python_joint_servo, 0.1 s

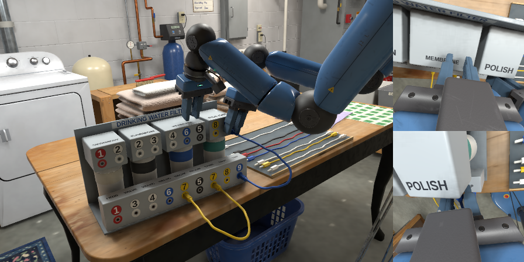R joints -40 30 79 6 -90 58, 522 192 170, 18 30 -94, -26 -90 -34, 22. L joints 13 23 104 10 -109 -24, 594 292 235, 33 -10 -94, -28 -96 1, 22. Torso joints 698. Base. Camera -10 909 485, 65 -68 -33, -74 -67 -5
right.servo_j([-0.703, 0.530, 1.383, 0.113, -1.570, 1.019])
right.gripper.move(0.022)
left.servo_j([0.220, 0.404, 1.814, 0.180, -1.908, -0.419])
left.gripper.move(0.022)
torso.move(0.698)
base.move(0.000, 0.000, 0.000)

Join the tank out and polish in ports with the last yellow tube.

right.servo_j([-0.706, 0.520, 1.416, 0.108, -1.585, 1.022])
left.servo_j([0.220, 0.403, 1.813, 0.180, -1.906, -0.419])
base.move(0.000, 0.000, -0.001)
